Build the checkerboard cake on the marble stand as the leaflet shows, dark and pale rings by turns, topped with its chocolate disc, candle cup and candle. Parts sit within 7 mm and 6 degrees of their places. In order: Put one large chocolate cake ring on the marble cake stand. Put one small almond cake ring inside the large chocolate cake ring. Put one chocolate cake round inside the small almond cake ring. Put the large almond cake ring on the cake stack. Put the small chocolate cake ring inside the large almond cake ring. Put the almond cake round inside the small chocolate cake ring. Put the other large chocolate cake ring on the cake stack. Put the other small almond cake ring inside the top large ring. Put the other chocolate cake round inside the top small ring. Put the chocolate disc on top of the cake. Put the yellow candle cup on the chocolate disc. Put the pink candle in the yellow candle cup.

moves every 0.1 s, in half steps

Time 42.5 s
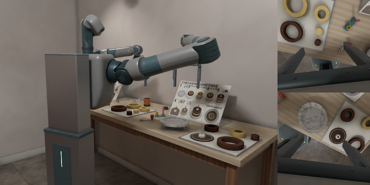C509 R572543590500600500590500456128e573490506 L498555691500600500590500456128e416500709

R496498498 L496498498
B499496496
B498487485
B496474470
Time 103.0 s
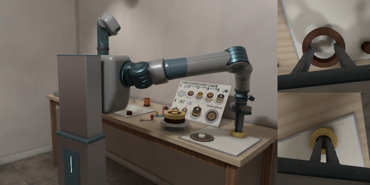C509 R647609573499600500525500403012e608500510 L462599724500600500569500428066e378527703

R498498498 L551440435
L570452413e562478515
L582462400
L584466396
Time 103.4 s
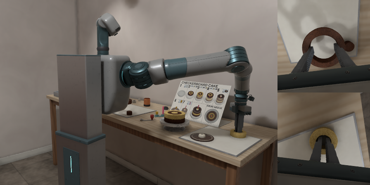C509 R647609573500600500525500403012e608500510 L473591710500600501569500428066e386523705

L584470394
L584470392
L584470392
L584470392
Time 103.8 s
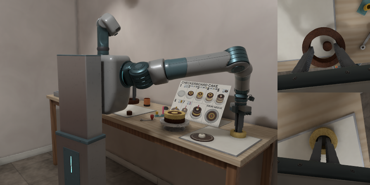C509 R647609573500600500525500403012e608500510 L488586693500600501569501428066e402521707

L586472394e614486498
L586474394e616484492
L586476394e624482483
L584480394e624484477
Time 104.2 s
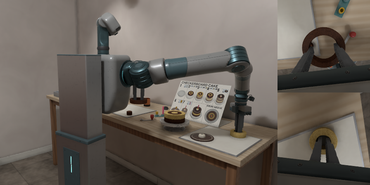C509 R647609573500600500525500403012e608499510 L503582675500600501569501428066e422519706

L586482392
L586484392
L586482392
L586484392
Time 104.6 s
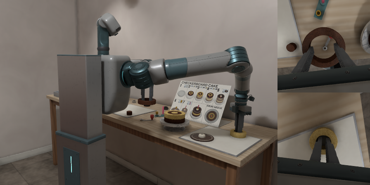C509 R647609573500600500525500403012e608500510 L518580657500600500569501428066e443516701

L586484392
L586486392
L584486392
L584484392
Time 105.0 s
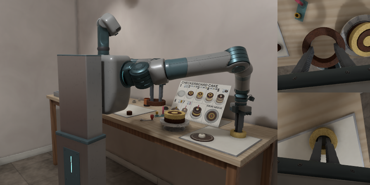C509 R647609573500600500525500403012e608500510 L533578639499600500569501428066e463515691

L584484394
L586484394
L586484392
L584488396
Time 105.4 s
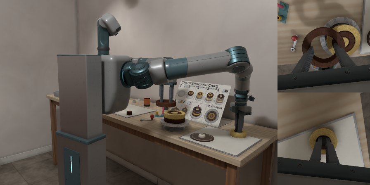C509 R647609573500600500525500403012e608499510 L549575622499600500569501428066e481513677

L578498402
L560514423
L537532449
L518534476
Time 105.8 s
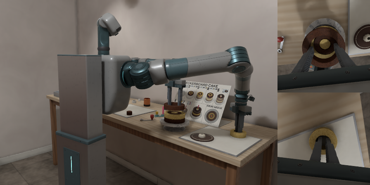C509 R647609573500600500525500403012e608499510 L559578610499600500569501428066e493514664

L504524492
hold
hold
hold
